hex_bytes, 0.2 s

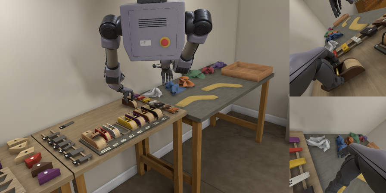R 110 681 1890, -5 100 -5, 21 6 98, 96, tips 15 -12 123, 26 105 124, 5 106 125, -16 106 122, -40 102 103. L -169 801 1850, 9 99 10, -67 13 -73, 35, tips 13 -22 124, 23 -72 125, 5 -73 125, -12 -41 57, -27 -39 52. Base. Camera 1698, -2 39 92, 100 6 0

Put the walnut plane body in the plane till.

80080080080080080000080080080080080080080080080080080080080080080087A8D86F5800800800C8B8008008008008008008008008008008008007FF7FD7F4800800800
